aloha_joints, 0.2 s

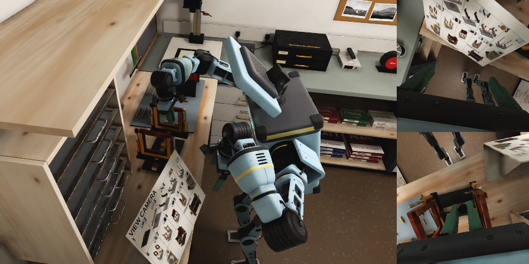R joints 126 19 -91 78 117 -101 -100, 480 -69 302, -16 6 -98, 31 95 0, 18. L joints 143 68 -83 132 115 -104 67, 317 289 353, 26 0 -97, 0 -100 0, 110. Torso joints 479. Base. Camera 429 955 1175, -5 -73 -68, -100 4 3
[2.500, 1.195, -1.445, 2.307, 2.006, -1.821, 1.176, 1.00, 2.205, 0.325, -1.588, 1.357, 2.050, -1.758, -1.739, 0.16, 0.479, 0.000, 0.000, 0.000]

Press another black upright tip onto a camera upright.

[2.498, 1.194, -1.446, 2.307, 2.005, -1.819, 1.176, 1.00, 2.194, 0.256, -1.594, 1.339, 2.050, -1.730, -1.724, 0.00, 0.479, 0.000, 0.000, 0.000]
